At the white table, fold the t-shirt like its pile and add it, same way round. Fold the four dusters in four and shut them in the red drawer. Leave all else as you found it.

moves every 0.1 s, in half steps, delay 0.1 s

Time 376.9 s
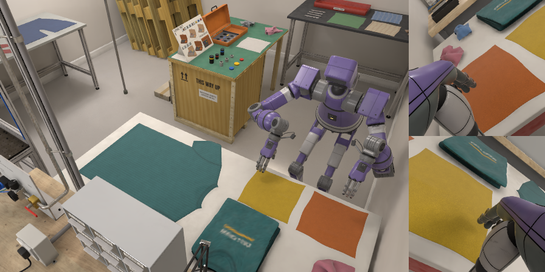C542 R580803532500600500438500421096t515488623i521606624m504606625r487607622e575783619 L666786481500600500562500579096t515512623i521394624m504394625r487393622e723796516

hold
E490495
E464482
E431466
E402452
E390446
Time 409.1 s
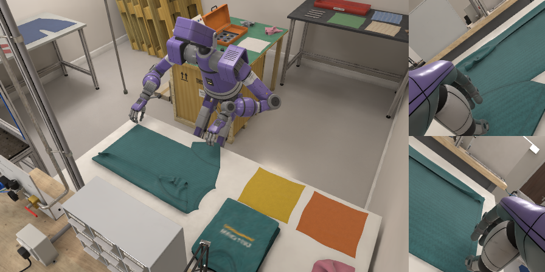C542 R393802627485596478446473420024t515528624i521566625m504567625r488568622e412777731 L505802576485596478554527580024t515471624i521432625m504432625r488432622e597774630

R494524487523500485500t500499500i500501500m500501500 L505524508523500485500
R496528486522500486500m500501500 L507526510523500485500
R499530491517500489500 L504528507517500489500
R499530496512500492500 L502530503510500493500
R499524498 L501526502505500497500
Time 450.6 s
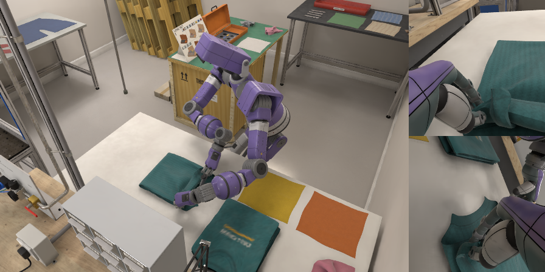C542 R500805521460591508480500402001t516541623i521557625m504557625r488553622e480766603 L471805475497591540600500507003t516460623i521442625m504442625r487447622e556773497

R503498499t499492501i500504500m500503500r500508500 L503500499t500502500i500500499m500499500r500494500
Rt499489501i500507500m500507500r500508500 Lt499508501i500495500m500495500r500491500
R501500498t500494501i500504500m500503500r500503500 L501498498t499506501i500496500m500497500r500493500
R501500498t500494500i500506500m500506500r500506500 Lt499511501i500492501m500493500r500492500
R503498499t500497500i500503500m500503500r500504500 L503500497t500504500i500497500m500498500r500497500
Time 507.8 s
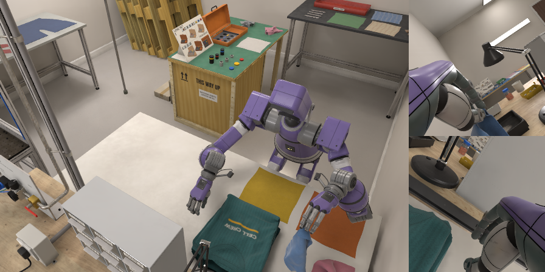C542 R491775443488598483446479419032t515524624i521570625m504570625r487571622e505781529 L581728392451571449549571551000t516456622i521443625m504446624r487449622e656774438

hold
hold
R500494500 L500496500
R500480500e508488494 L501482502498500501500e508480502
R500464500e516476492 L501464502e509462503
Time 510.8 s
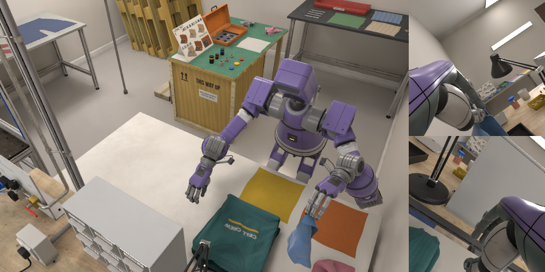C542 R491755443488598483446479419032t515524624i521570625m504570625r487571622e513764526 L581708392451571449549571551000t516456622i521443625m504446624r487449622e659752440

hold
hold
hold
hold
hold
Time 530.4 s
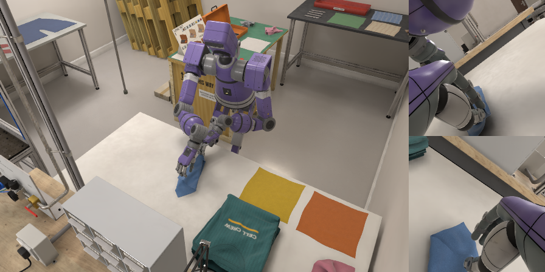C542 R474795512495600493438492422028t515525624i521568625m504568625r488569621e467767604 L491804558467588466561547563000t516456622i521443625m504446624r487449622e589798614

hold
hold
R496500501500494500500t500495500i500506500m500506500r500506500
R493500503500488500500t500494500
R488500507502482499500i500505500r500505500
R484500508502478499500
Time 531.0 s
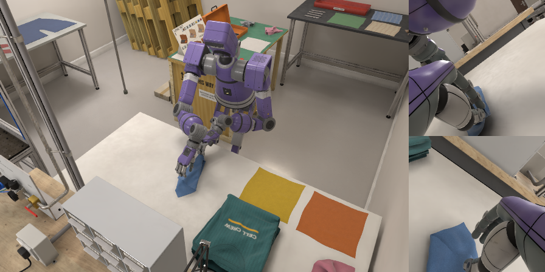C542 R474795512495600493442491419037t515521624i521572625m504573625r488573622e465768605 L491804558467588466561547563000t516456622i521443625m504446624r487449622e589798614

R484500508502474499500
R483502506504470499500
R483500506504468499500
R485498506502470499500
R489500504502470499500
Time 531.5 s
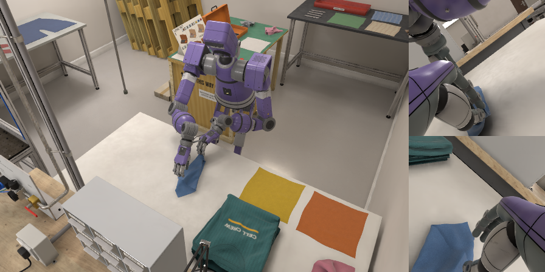C542 R470795515497600495464494407040t515519624i521574625m504574625r487575622e457769609 L491804558467588466561547563000t516456622i521443625m504446624r487449622e589798614

R489500504502470499500
R489500504502470499500
R491500503502470499500
R491500503504470499500
R492500501504470499500
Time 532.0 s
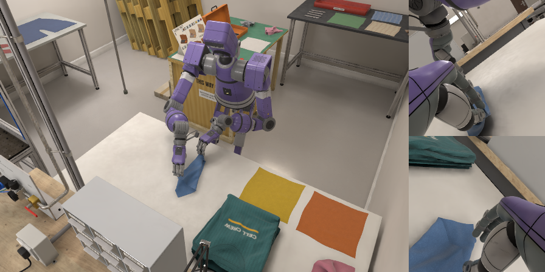C542 R467795516499600496491496400040t515519624i521574625m504574625r487575622e451768612 L491804558467588466561547563000t516456622i521443625m504446624r487449622e589798614

R494500500502470499500
R496500501502470499500
R496500501502470499500
R496500501504470499500
R497500499502470499500
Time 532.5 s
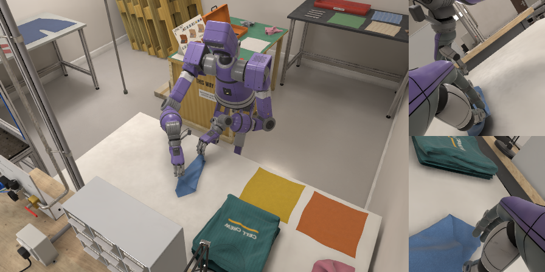C542 R465795516500600498523499403040t515519624i521574625m504574625r487575622e447764611 L491804558467588466561547563000t516456622i521443625m504446624r487449622e589798614

R501500497502470499500
R504504499502470499500
R506504498500470500500
R507508495500470500500
R510512492500470500500
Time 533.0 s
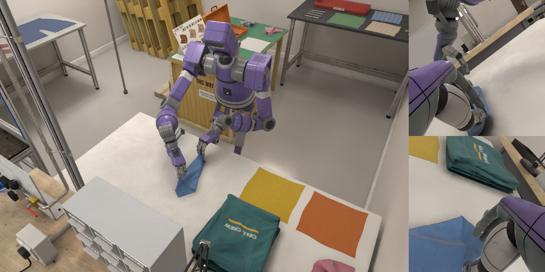C542 R466796516500600500547500412040t515519624i521574625m504574625r487575622e447761609 L491804558467588466561547563000t516456622i521443625m504446624r487449622e589798614

R510516492500470500500
R511518494500470500500
R507518495500470500500
R504524499500474500500
R502532499501484502500
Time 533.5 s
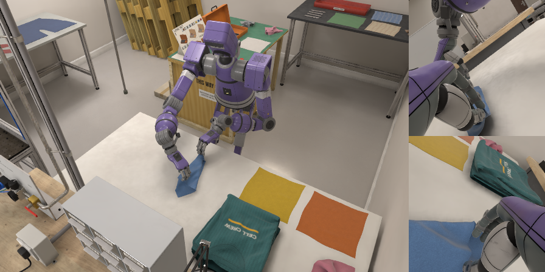C542 R468801514501600500572500430040t515519624i521574625m504574625r487575622e454754601 L491804558467588466561547563000t516456622i521443625m504446624r487449622e589798614

R500540500
R500536500
R500528500
R502516499
hold
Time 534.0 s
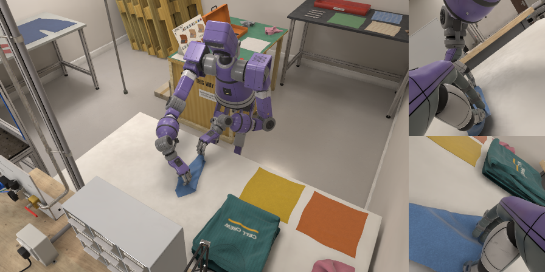C542 R469809514500600500575500433040t515519624i521574625m504574625r487575622e457754600 L491804558467588466561547564000t516456622i521443625m504446624r487449622e589798614

hold
hold
R498500501t500502500r500496500
R496500501t500507499i500497500m500499500r500495500
R497500503t500504500i500496500m500496500r500497500
Rt500504500i500498500m500498500r500497500
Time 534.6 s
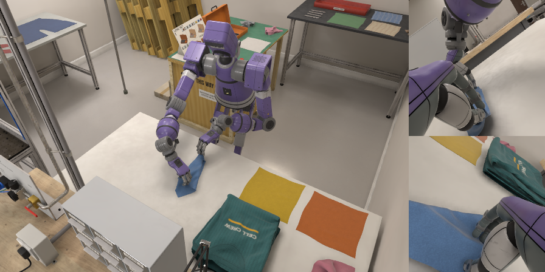C542 R468810514500600500575500433034t515524624i521572625m504573625r488571622e456755600 L491804558467588466561547563000t516456622i521443625m504446624r487449622e589798614

R499500503t501508498i500496499m500497499r500497500
R499500503t501514497i500493499m500496499r500496500
R499502503
R499502503i500495500m500497500r500498500
R497500503t500504499i500496499m500497500r500497500
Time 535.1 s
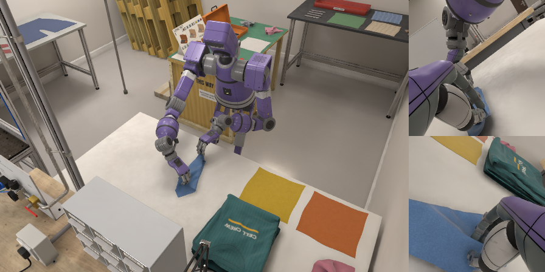C542 R468810515500600500575500433015t516537621i521565624m504568624r488567622e456755601 L491804558467588466561547563000t516456622i521443625m504446624r487449622e589798614

R497500503t500503500m500496500r500497500
R499500503t500503500i500497500m500496500r500497500
R499500503t500503500r500497500
R497500503t500503500i500497500m500497500r500497500
R497500503t500503499i500496499m500497499r500497500
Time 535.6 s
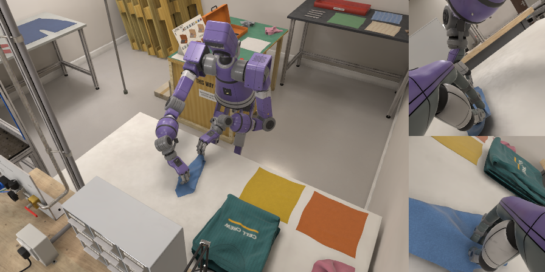C542 R467810516500600500574500433006t516541621i521560624m504563624r488562622e455756602 L491804558467588466561547563000t516456622i521443625m504446624r487449622e589798614

R499500503t500503499i500496499m500497499r500497500
R499500503t500503499r500497500
R500500504
Rm500499500
R499502503t500503499i500497499
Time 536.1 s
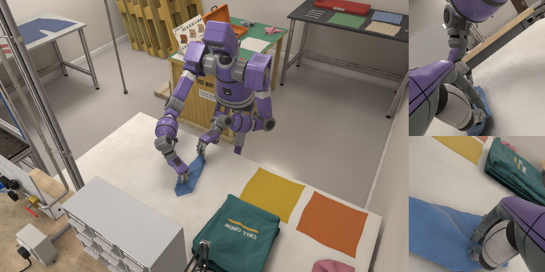C542 R467810517500600500575500433001t516543621i521558624m504560623r488558622e454757603 L491804558467588466561547563000t516456622i521443625m504446624r487449622e589798614

R497502503m500499500r500499500
Rm500499500
hold
Rm500499500
Rt500504499i500496499
hold
Rm500499500
Rr500499500
Rm500498500
Rt500504499
R500498500i499495499
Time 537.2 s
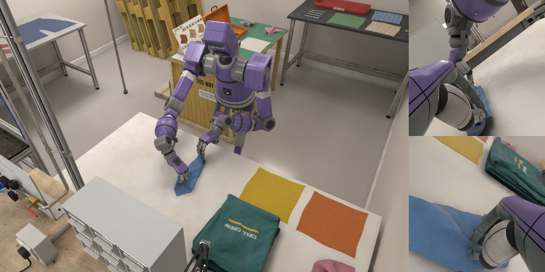C542 R467810517500600500575500433000t516543621i521558624m504558624r488556622e453758603 L491804558467588466561547563000t516456622i521443625m504446624r487449622e589798614

R499492503500502500500t500505499r500499500
R496486506
R493478509500504500500t501506498i500494498m500498499r500498500
R492468514499508498500
R489462517499508498500m500498500e467506525
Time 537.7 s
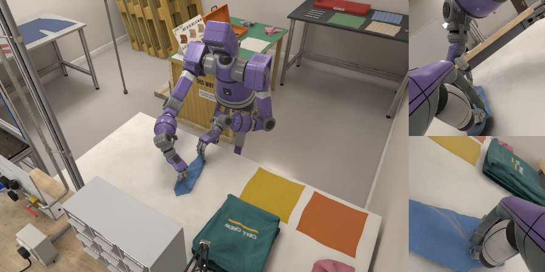C542 R466806519500600500573500431000t516544622i521558624m504557624r488555622e451759605 L491804558467588466561547563000t516456622i521443625m504446624r487449622e589798614

R488462519500508500500
R488460519499512498500
R486462520497514497500t501506498m500498499
R486464520496514495500
R486466520496514495500
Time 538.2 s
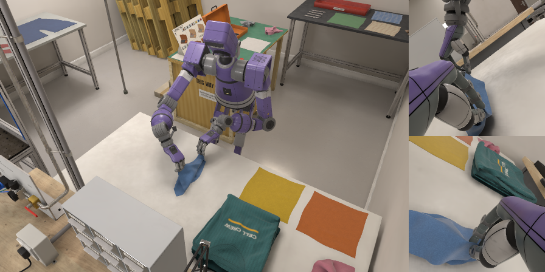C542 R462796524501600498565498424000t516544622i521558624m504557624r488554622e443761612 L491804558467588466561547563000t516456622i521443625m504446624r487449622e589798614

R488474515497510497500i499493498
R492482512499508498500
R496490506r500499500
Rt501507498
Rm501498500
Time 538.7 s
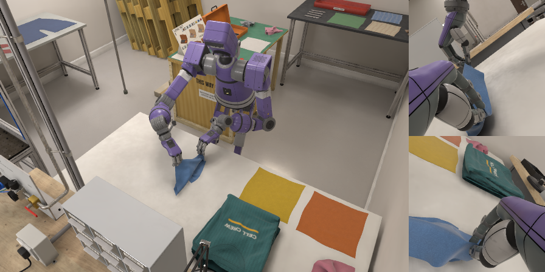C542 R460790527503600496559495419000t515543622i521557625m504556624r488554622e439763617 L491804558467588466561547563000t516456622i521443625m504446624r487449622e589798614

hold
Rt501507497m500497499
Rt501508497i500492498r500499500
Rm500497499
hold
Rr500499500
R495494504498504501500i499492497m500497499 L501494497
R489484506497508499500 L504484492
R483472511497514497500 L505470483
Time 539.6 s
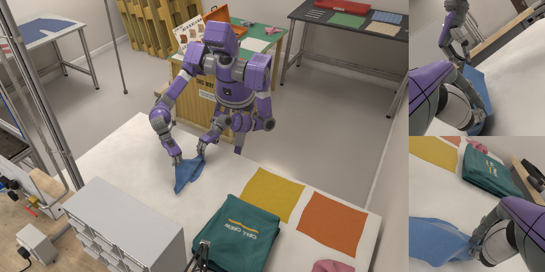C542 R460790527503600496558495419000t515543623i521557625m504555625r488552622e438763618 L491804558467588466561547564000t516456622i521443625m504446624r487449622e589798614

R477462517495522498500t501509497i500492497 L508458476
R473454521495526498500 L509450471
R472446521494530496500 L509444467
R473448519492532496500 L508442465
R476452515492530496500 L508442463
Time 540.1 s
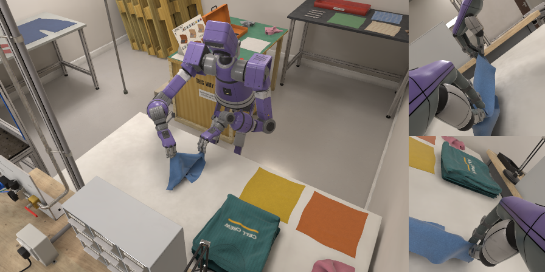C542 R454779531504599490540489409000t515543623i521557625m504555625r488552622e433763624 L492792551467588466561547563000t516456622i521443625m504446624r487449622e587796605

R480454516490530497500t501509496 L505442462
R482454515489530500500 L504444460
R484458514489530500500 L504446460498500501500
R486460514489530500500 L502444459
R488462513489530500500 L501444457
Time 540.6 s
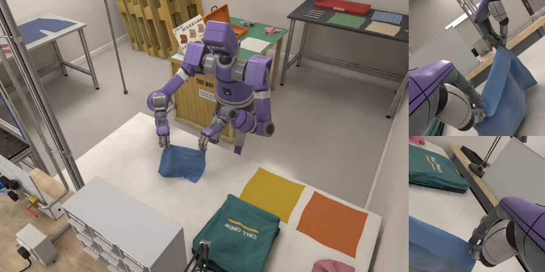C542 R448766535502598480512480403000t515543623i521557625m504555625r488552622e429763629 L494777541467588466561548563000t516456622i521443625m504446624r487449622e583791591

R490462512487528500500 L499446458498500501500
R492462512487530500500 L499446458
R495464510489530500500 L497446458499500503500e485468454
R498464507489530500500 L495446459
R502464506488530502500 L494448460499500503500
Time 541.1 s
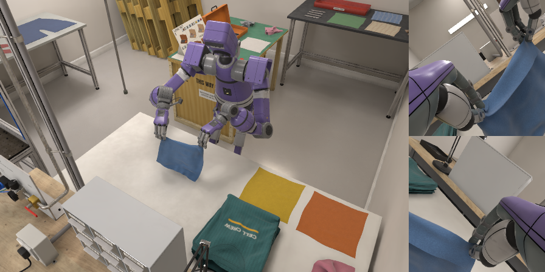C542 R445755538494595469482468407000t515543623i521557625m504555625r488552622e430764630 L493761529466587465561549563000t516456622i521443625m504447623r487449622e576782576

R504464505489530504500 L492450462497500503500
R503464503489530506500 L492452462
R505464502489530506500 L492452462
R505464502489530506500 L492452462496498501500
R505468502491528505500e512482470 L492454467
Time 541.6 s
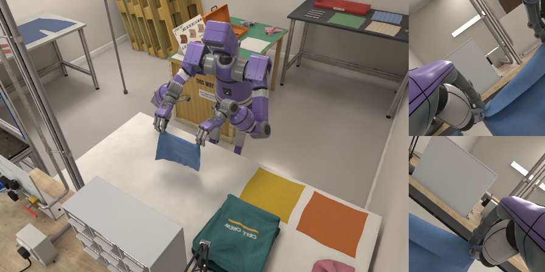C542 R446745539480590462459457419000t515543623i521557625m504555625r488552622e433762622 L491747518464586463560551562000t516456622i521443625m504447623r487449622e570773567

R505470502491526505500 L491458469499500503500
R503474501493522505500 L490464474499500503500
R503484501495516504500 L493476481
R501490502496510501500 L496486489498500501500
hold
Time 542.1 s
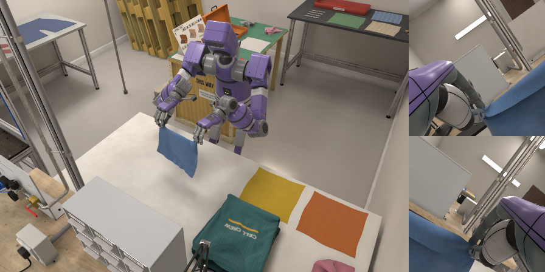C542 R446738540469587461446450432000t515543623i521557625m504555625r488552622e436759617 L489738511463585462559553561000t516456622i521443625m504447623r487449622e566766562

hold
hold
hold
hold
hold
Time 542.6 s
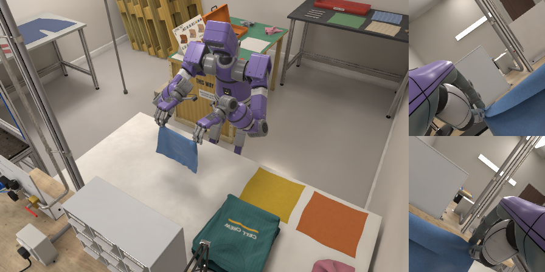C542 R446738540469587461445450433000t515543623i521557625m504555625r488552622e436759616 L489738511463585462559553561000t515456622i521443625m504447623r487449622e566766562

hold
hold
hold
hold
hold
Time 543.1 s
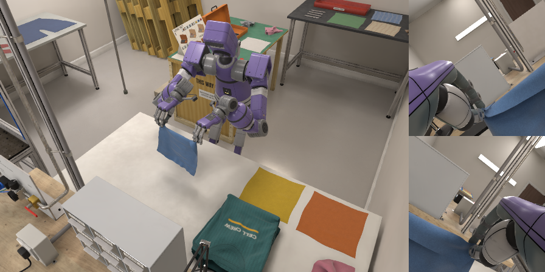C542 R446738540469587461445450433000t515543623i521557625m504555625r488552622e436759616 L489738511463585462559553561000t515456622i521443625m504447623r487449622e566766562

hold
hold
hold
hold
hold
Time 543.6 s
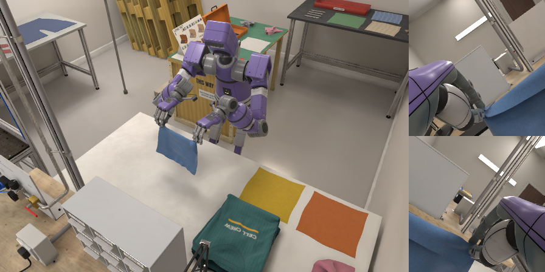C542 R446738540469587461445450433000t515543623i521557625m504555625r488552622e436759616 L489738511463585462559553561000t515456622i521443625m504447623r487449622e566766562

hold
hold
R516500509500498500500 L516500509
R533500520502496499500 L535500519502500499500
R552502532504496499500 L554502531503498497500
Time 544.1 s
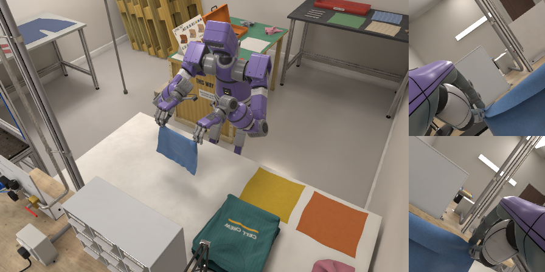C542 R448738541470587461446450432000t515543623i521556625m504555625r488552622e437759616 L491738512463585462559553561000t515456622i521443625m504447623r487449622e569767563

R566500535502494499500e505490485 L563504538503498497500
R562500530500492500500e446416499 L557506534503500497500
R544504526504494499500e414364510 L544504526503500497500
R525510527e435372514 L536504521505500496500
R529510526505498496500e468408506 L536508521505498496500
